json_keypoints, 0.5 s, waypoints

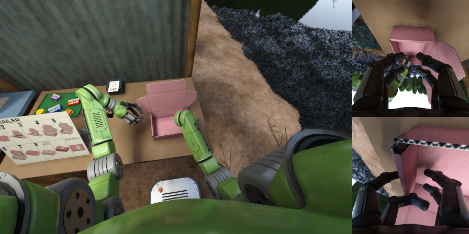R 510 -155 54, 44 -26 -86, -5 95 -31, 47, tips 19 -26 138, 18 37 147, -18 38 146, -18 22 97. L 494 145 195, 0 -62 -79, 100 5 -4, 24, tips 19 20 147, 18 -20 147, -18 -20 147, -18 20 146. Base. Camera 101 -9 791, 52 -7 -85, -14 -99 0
{"right": {"points": [458.2, -124.5, 157.7, 512.1, -187.1, 64.5, 508.8, -123.6, 43.9], "thumb": [18.8, -25.7, 138.1], "index": [18.4, 37.1, 146.8], "middle": [-18.4, 37.5, 146.2], "ring": [-18.4, 21.7, 97.0]}, "left": {"points": [494.2, 219.0, 289.1, 515.9, 145.9, 193.9, 472.2, 143.7, 195.7], "thumb": [18.7, 19.6, 146.8], "index": [18.4, -20.1, 146.6], "middle": [-18.4, -20.4, 146.6], "ring": [-18.4, 20.0, 146.4]}, "base": [0.0, 0.0, 0.000]}

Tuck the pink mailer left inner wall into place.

{"right": {"points": [458.4, -124.3, 157.8, 512.2, -187.3, 64.7, 509.0, -123.6, 44.0], "thumb": [18.8, -26.4, 138.2], "index": [18.4, 37.2, 146.7], "middle": [-18.4, 37.5, 146.5], "ring": [-18.4, 21.3, 96.5]}, "left": {"points": [494.4, 219.5, 199.9, 516.1, 146.3, 104.7, 472.5, 144.2, 106.5], "thumb": [18.6, 20.0, 147.2], "index": [18.4, -20.3, 146.6], "middle": [-18.4, -21.0, 146.4], "ring": [-18.4, 19.5, 146.9]}}
